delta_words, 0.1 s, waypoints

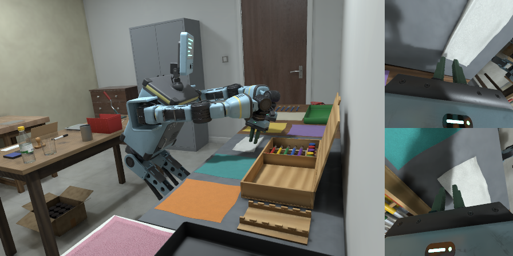R 280 437 1322, -22 97 11, -67 -23 70, 18. L 375 439 1506, -24 96 13, -94 -27 20, 18. Base. Camera 495, -2 25 97, 100 9 0

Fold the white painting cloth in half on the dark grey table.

R left 1 up 7 away 11 tipnear 3 cw 6 tipright 3 L left 1 up 13 away 17 tipleft 1 B500500500
